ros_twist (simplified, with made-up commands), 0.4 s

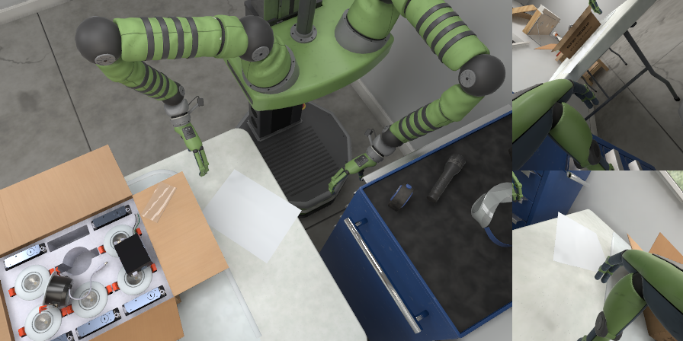R 126 -493 811, 18 -13 -98, 98 3 18, 100, tips 15 -17 143, 23 98 144, 6 99 144. L 409 -28 687, 20 -22 -96, 4 98 -22, 118, tips 15 27 141, 23 -110 144, 6 -110 144. Camera 768 -586 2061, -37 19 -91, 46 89 0

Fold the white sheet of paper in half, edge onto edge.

right_twist: {linear: {x: -0.004, y: 0.005, z: -0.003}, angular: {x: 0.00, y: 0.00, z: 0.00}}
right_gripper: {position: 0.100}
right_thumb: {thumb_x: 0.000, thumb_y: 0.000, thumb_z: 0.000}
right_index: {index_x: 0.000, index_y: 0.000, index_z: 0.000}
right_middle: {middle_x: 0.000, middle_y: 0.000, middle_z: 0.000}
left_twist: {linear: {x: 0.002, y: -0.004, z: -0.003}, angular: {x: 0.00, y: 0.00, z: 0.00}}
left_gripper: {position: 0.118}
left_thumb: {thumb_x: 0.000, thumb_y: 0.000, thumb_z: 0.000}
left_index: {index_x: 0.000, index_y: 0.000, index_z: 0.000}
left_middle: {middle_x: 0.000, middle_y: 0.000, middle_z: 0.000}
